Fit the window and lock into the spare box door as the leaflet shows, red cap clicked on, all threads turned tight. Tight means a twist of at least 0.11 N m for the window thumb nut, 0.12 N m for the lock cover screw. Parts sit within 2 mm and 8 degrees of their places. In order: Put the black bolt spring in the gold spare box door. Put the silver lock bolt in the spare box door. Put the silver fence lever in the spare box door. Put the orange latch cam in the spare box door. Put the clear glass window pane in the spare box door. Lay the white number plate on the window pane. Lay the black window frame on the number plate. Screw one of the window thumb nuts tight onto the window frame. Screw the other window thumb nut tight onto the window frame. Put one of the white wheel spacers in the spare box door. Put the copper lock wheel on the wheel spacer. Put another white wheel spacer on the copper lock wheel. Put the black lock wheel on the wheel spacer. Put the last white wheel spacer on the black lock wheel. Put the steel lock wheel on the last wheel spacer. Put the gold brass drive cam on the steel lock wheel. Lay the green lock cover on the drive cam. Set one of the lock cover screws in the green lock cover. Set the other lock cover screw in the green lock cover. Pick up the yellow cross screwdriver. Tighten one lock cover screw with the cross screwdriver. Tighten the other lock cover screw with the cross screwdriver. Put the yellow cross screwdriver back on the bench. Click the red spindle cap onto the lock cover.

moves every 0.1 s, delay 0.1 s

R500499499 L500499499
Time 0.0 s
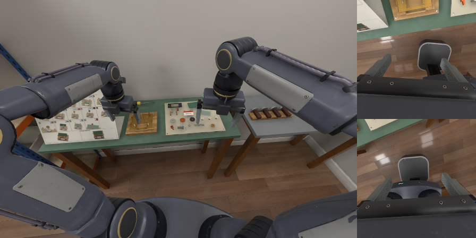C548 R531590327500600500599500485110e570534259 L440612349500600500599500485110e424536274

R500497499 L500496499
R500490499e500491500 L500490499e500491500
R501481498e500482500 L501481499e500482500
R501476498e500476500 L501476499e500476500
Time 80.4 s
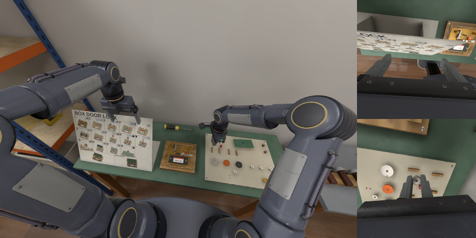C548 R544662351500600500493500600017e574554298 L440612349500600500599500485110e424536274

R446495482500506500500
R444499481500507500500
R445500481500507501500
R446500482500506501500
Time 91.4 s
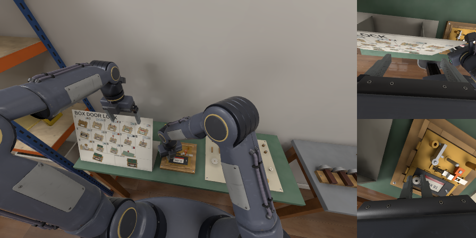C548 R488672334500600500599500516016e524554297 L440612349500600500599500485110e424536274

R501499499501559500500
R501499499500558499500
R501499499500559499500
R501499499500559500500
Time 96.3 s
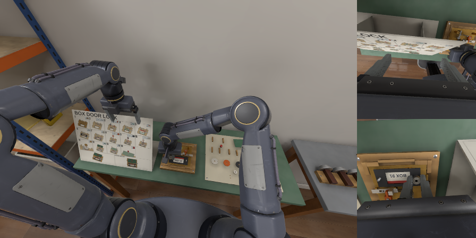C548 R488672334499600500401500514016e549567314 L440612349500600500599500485110e424536274

R501499499500549499500
R501499499500557499500
R501499499500558499500
R501499499500558500500
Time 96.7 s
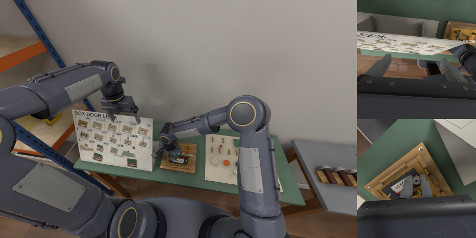C548 R488672334500600500438500578016e543562310 L440612349500600500599500485110e424536274

R501499499500558500500
R501499499500559499500
R501499499500559499500
R501499499500559499500
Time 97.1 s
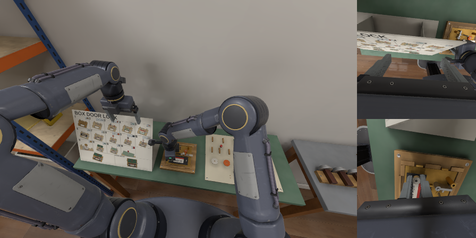C548 R488672334500600500516500599016e536558305 L440612349500600500599500485110e424536274

R501499499500558500500
R501499499500559500500
R501499499500559499500
R501499499500559499500
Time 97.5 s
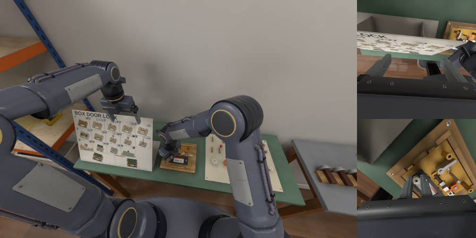C548 R488672334500600500577500564016e530555301 L440612349500600500599500485110e424536274

R501499498500559500500
R501499498501559500500
R501499498500558499500
R501499498500558499500
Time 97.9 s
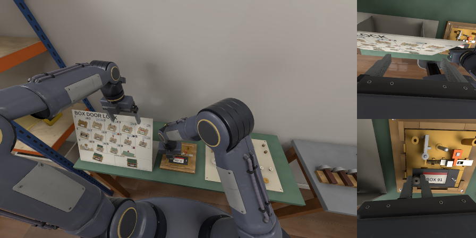C548 R488672334500600500597500475016e520554294 L440612349500600500599500485110e424536274

R501499498500559500500
R501499498500559500500
R501499498500558500500
R501499499500558499500
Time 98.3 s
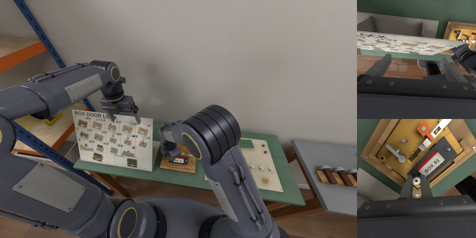C548 R488672334500600500556500417016e514554289 L440612349500600500599500485110e424536274

R501499499500551499500
R501499499500529500500
R501499499500510500500
hold
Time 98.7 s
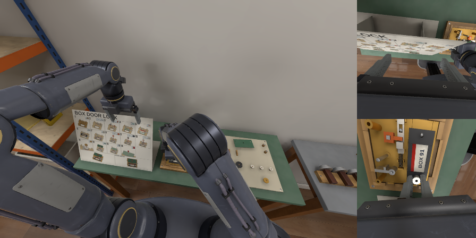C548 R489672334500600499502499400016e507555285 L441612349500600500599500485110e425536274

hold
R501499499500500500510
R501499499500500500509
hold
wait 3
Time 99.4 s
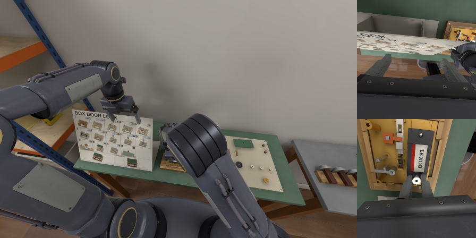C548 R489672334500600499502499400025e507555285 L441612349500600500599500485110e424536274

R500499499500491500500
R500499499500470500500
R501500499500451500500
R502500499500442501500
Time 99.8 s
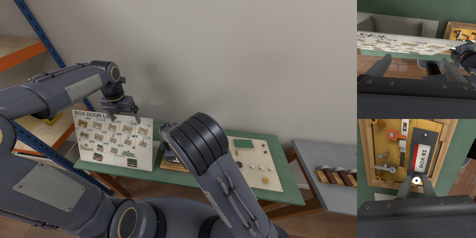C548 R488672334500600499528499404025e510554287 L441612349500600500599500485110e425536274

R501499499500441501500
R501499499500442500500
R500499499501442500500
R500499499500441500500
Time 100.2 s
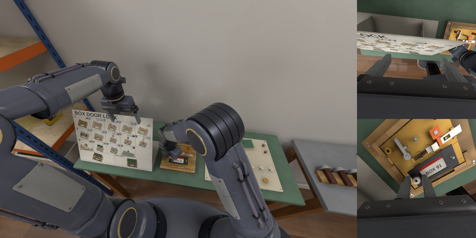C548 R488672334500600500590499456025e519554293 L441612349500600500599500485110e424536274

R501499498500440500500
R501499499500441501500
R501500499500442501500
R501500499500442500500
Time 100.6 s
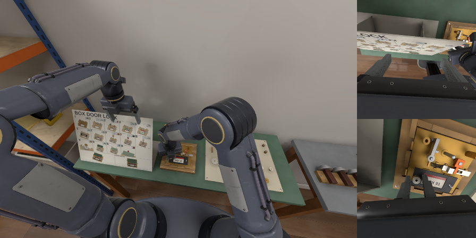C548 R488672334500600500593500538025e528555299 L440612349500600500599500485110e424536274

R501500499500441500500
R500499499500442500500
R501499499500442500500
R501499499500442500500
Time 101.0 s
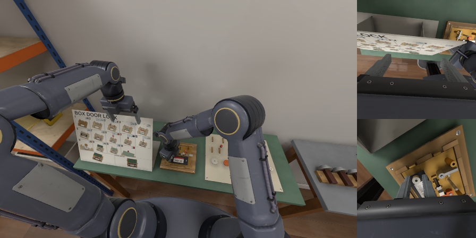C548 R488672334500600500535500594025e535557305 L440612349500600500599500485110e424536274

R501500499500441500500
R500500499500442500500
R501499498500442500500
R501499499500440501500
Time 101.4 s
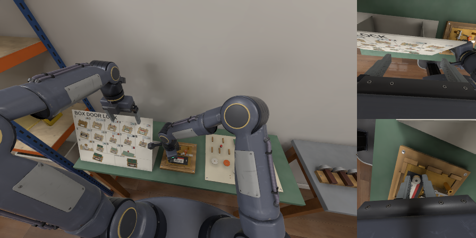C548 R488672334500600500454500589025e542562310 L440612349500600500599500485110e424536274

R501500499500442501500
R501500499500442500500
R500499499500449500500
R500499499500472500500
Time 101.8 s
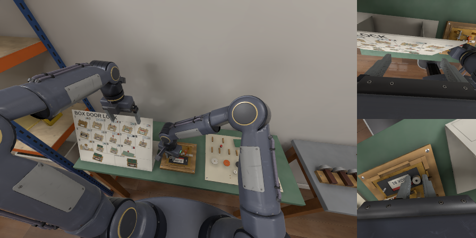C548 R488672334500600500406500535025e547566313 L440612349500600500599500485110e424536274

hold
hold
R501499499500500500475
R501499499
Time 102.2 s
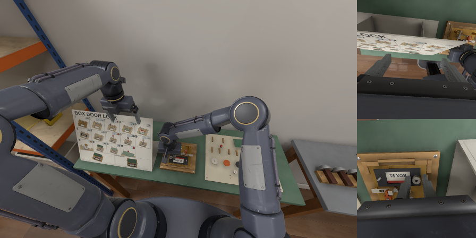C548 R488672334500600499401501510025e549567315 L440612349500600500599500485110e424536274

hold
hold
hold
hold
R501500499500509500500
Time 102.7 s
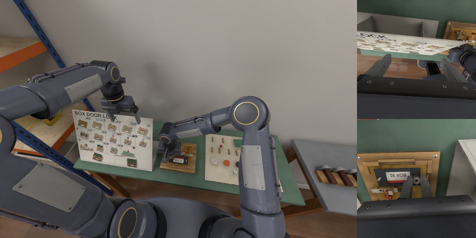C548 R488672334500600499401500510016e549567315 L440612349500600500599500485110e424536274

R501500499500530500500
R501500499501549500500
R501500499501558500500
R501500499500558500500
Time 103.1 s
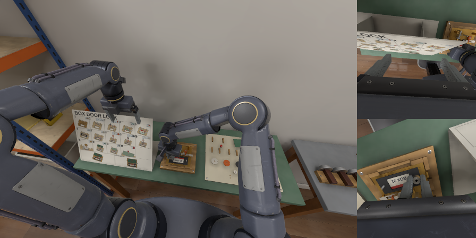C548 R488672334500600500417500555016e545563312 L440612349500600500599500485110e424536274

R501500499500558500500
R501500499500559500500
R501500499500559499500
R501500499500560499500
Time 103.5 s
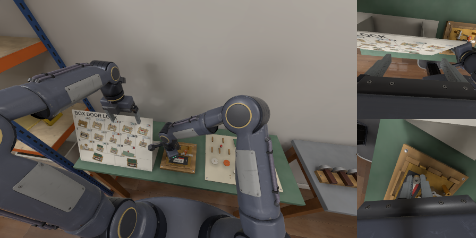C548 R488672334499600500484500599016e538559307 L440612349500600500599500485110e424536274

R501500499500559500500
R501500499500559500500
R501500499500558500500
R501500499500558499500
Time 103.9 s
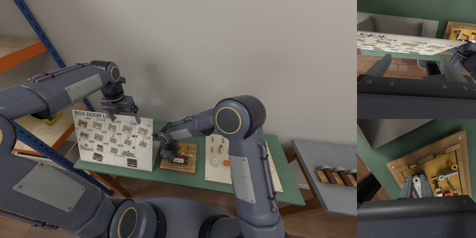C548 R488672334500600500563501578016e531556301 L440612349500600500599500485110e424536274

R501500499500559499500
R501500499500558499500
R501500499501559500500
R501500499501559500500
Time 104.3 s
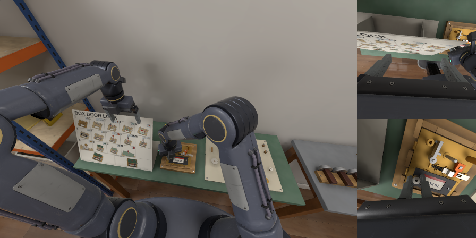C548 R488672334500600499600500506016e522554296 L440612349500600500599500485110e424536274

R501500499500558500500
R501500499500558500500
R501500499500559499500
R501500499500558499500
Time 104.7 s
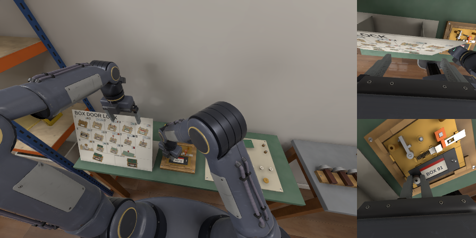C548 R488672334499600500571500430016e514554290 L441612349500600500599500485110e424536274

R501500499500558499500
R501500499500549500500
R501500499500528500500
hold
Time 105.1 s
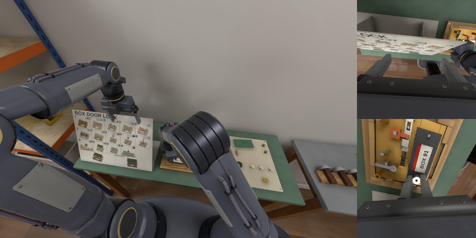C548 R488672334500600500505500400016e507555285 L441612349500600500599500485110e425536274

hold
R501500499500500500510
R501500499500500500509
hold
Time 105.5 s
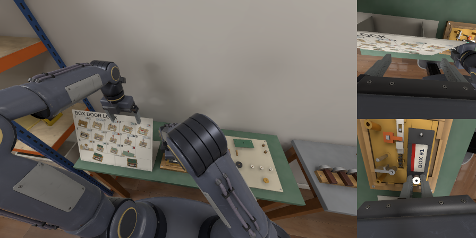C548 R488672334500600500502500400017e507555285 L441612349500600500599500485110e424536274

hold
R500499499501498500500
R500499499501481500500
R501499498500459500500
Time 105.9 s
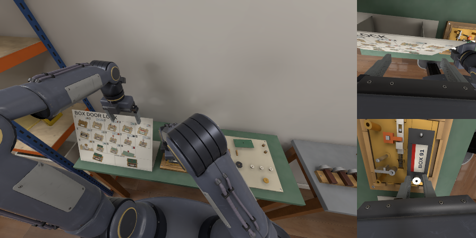C548 R488672334500600500505500400025e507555285 L441612349500600500599500485110e424536274

R502499499500445500500
R501499499500441500500
R500499499500441500500
R500499499500441500500
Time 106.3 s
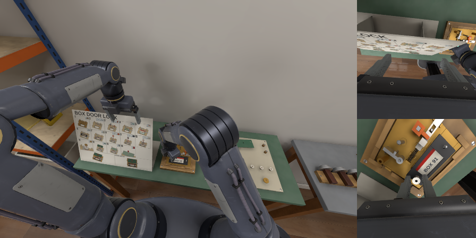C548 R489672334500600500564500424025e514554289 L441612349500600500599500485110e424536274

R501499499500442501500
R501500499500442500500
R501500499500441500500
R500499499500441500500
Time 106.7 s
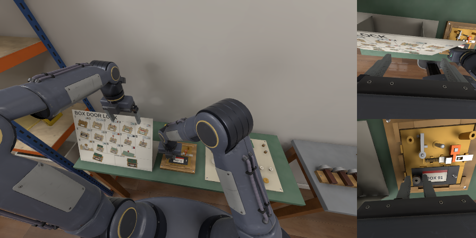C548 R488672334500600500600500507025e524554297 L440612349500600500599500485110e424536274

R501499499500441500500
R501499499500441500500
R501499499500440500500
R501499499500442500500
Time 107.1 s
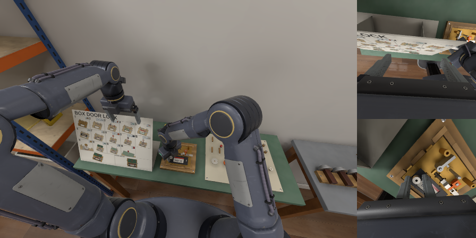C548 R488672334500600500561500579025e533556303 L440612349500600500599500485110e424536274

R501500499500442500500
R500500499500441500500
R500500499500442500500
R501499499500442500500
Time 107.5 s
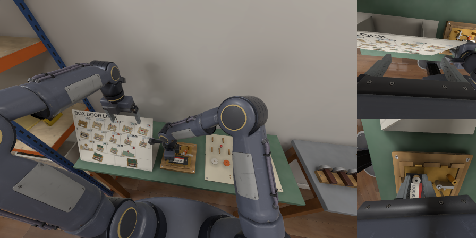C548 R488672334500600500482500598025e540560308 L440612349500600500599500485110e424536274

R501499498500442500500
R501500498500441500500
R501500499500442500500
R501499499500443500500
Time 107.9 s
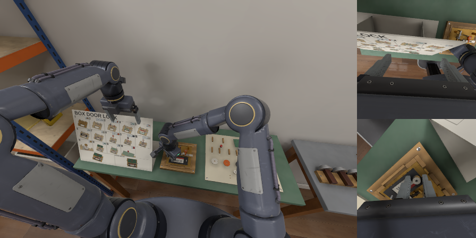C548 R488672334500600500421500562025e545564312 L440612349500600500599500485110e424536274

R501499499500460500500
R500500499500483501500
hold
R501499499500500500475
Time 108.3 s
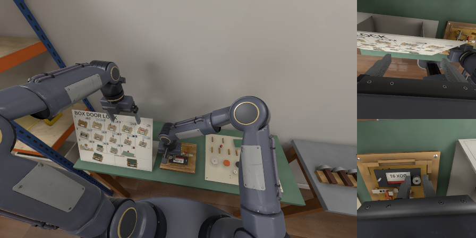C548 R488672334500600500401500510025e549567315 L440612349500600500599500485110e424536274

hold
R501499499
hold
hold
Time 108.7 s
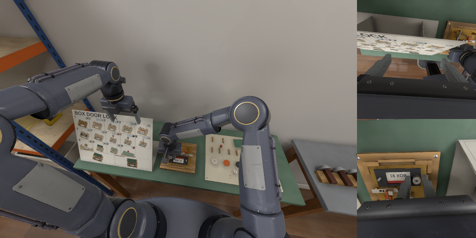C548 R488672334500600500401500510020e549567315 L440612349500600500599500485110e424536274

hold
R501499499500502500500
R501500499500519500500
R501500499500541500500
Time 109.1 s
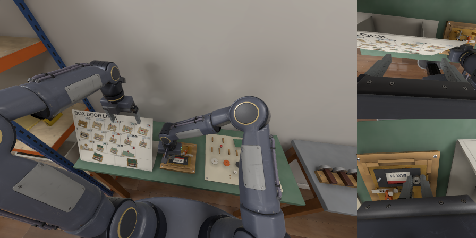C548 R488672334500600500401500514016e549567314 L440612349500600500599500485110e424536274

R501500499500554500500
R501500499500558500500
R501500499500558500500
R501500499500559500500
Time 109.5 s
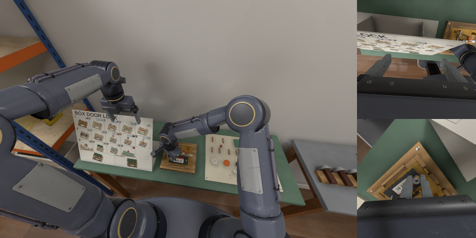C548 R488672334499600500446500584016e542562310 L440612349500600500599500485110e424536274

R501500499500558499500
R501500499500560499500
R501500499500559500500
R501500499500558500500
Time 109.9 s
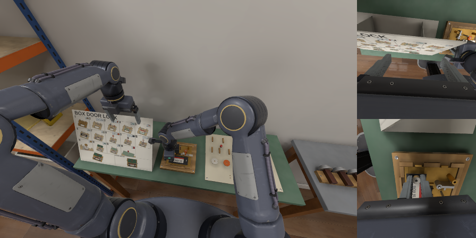C548 R488672334500600500525500597016e535558305 L440612349500600500599500485110e424536274

R501500498500559500500
R501500498500560500500
R501500498500559499500
R501500498500558499500
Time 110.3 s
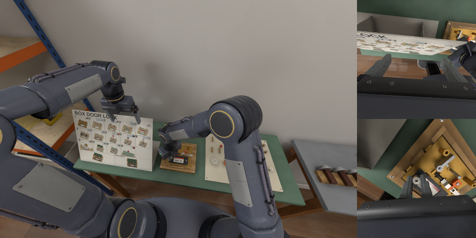C548 R488672334500600500589500546016e527555299 L440612349500600500599500485110e424536274

R501500498500559500500
R501500498500558500500
R501500498500559500500
R501500499500559500500
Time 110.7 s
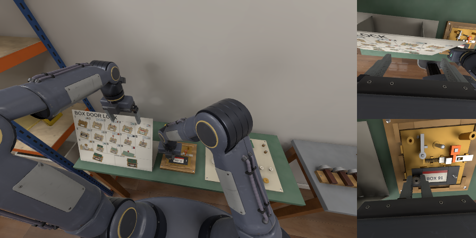C548 R488672334500600500593500465016e519553293 L440612349500600500599500485110e424536274

R501500499500558500500
R501500499500558500500
R501500499500559499500e480503487
R501500499500557499500
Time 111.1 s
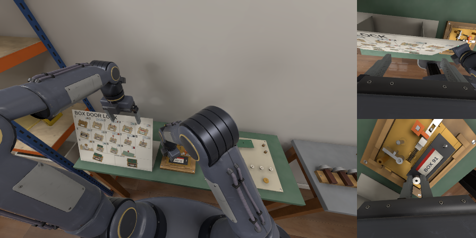C548 R488672334500600500547500412016e513554289 L441612349500600500599500485110e424536274

R501500499500540500500
R501499499500517500500
hold
hold
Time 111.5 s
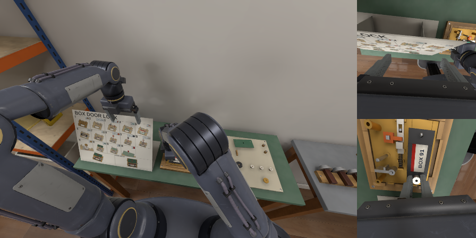C548 R488672334500600500502500400016e507555285 L441612349500600500599500485110e424536274

R501499499500500500510
R501499499500500500509
hold
hold
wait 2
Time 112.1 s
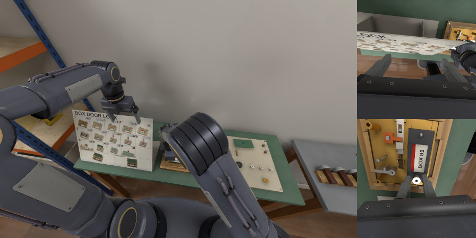C548 R489672334500600500502500400025e507555285 L441612349500600500599500485110e424536274

R500500499500499500500
R500500499500481500500
R501500498500459500500
R501499499500445501500
R501499499500443501500
